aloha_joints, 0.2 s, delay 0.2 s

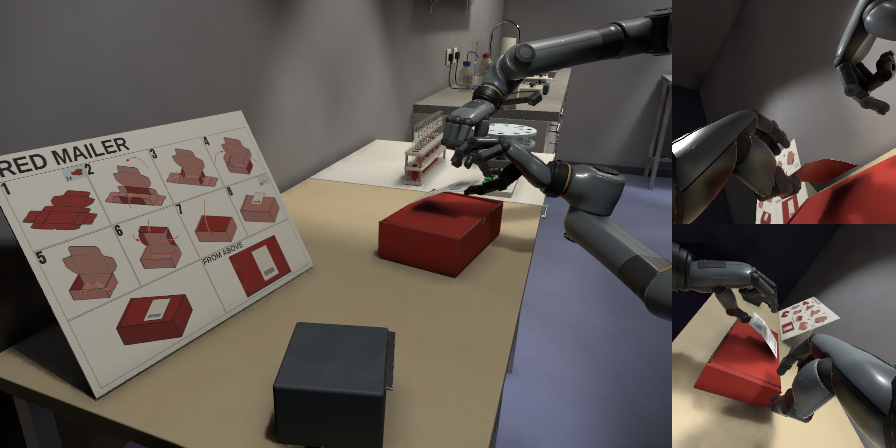R joints 59 76 -65 112 120 -37 -44, 548 -125 135, 7 25 -97, 28 92 26, 16, tips 17 24 123, 26 69 125, 6 44 75, -13 40 67. L joints -2 7 -52 100 -99 -75 89, 485 32 152, 83 37 -42, -39 -15 -91, 42, tips 17 -16 124, 26 -75 125, 6 -75 125, -13 -41 66. Torso joints 688. Base. Camera 185 910 404, 51 -78 -36, -84 -55 -1
[-0.033, 0.122, -0.915, 1.741, -1.728, -1.314, 1.553, 0.44, 0.017, -0.016, 0.124, 0.026, -0.075, 0.125, 0.006, -0.075, 0.125, -0.013, -0.041, 0.066, 1.027, 1.334, -1.130, 1.957, 2.097, -0.639, -0.768, 0.17, 0.017, 0.024, 0.123, 0.026, 0.069, 0.125, 0.006, 0.044, 0.075, -0.013, 0.040, 0.067, 0.688, 0.000, 0.000, 0.000]

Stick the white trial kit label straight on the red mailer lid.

[-0.012, 0.062, -0.931, 1.665, -1.743, -1.350, 1.561, 0.44, 0.017, -0.016, 0.124, 0.027, -0.075, 0.125, 0.006, -0.075, 0.125, -0.013, -0.041, 0.066, 1.021, 1.324, -1.125, 1.944, 2.102, -0.644, -0.789, 0.17, 0.017, 0.023, 0.123, 0.025, 0.069, 0.125, 0.006, 0.044, 0.075, -0.013, 0.040, 0.067, 0.689, 0.000, 0.000, 0.000]
